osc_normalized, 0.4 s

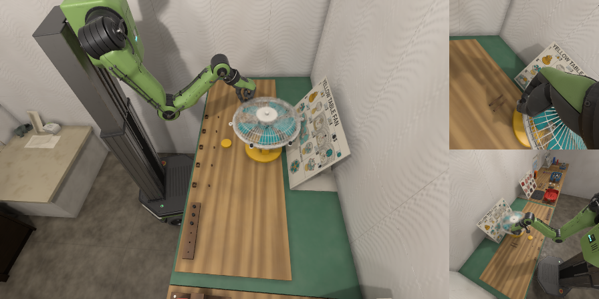R 523 -136 205, -2 -2 -100, 99 10 -2, 5, tips 16 35 125, 16 63 125, 6 45 62, -10 43 56. Base. Camera 362 -919 887, 4 61 -79, 99 -15 -7

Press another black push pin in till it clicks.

[-0.002, 0.000, 0.037, 0.000, 0.000, 0.000, 0.72, -0.007, -0.023, 0.000, -0.005, 0.040, 0.006, 0.000, -0.009, 0.055, 0.000, -0.016, 0.057, 0.000, 0.000, 0.000]
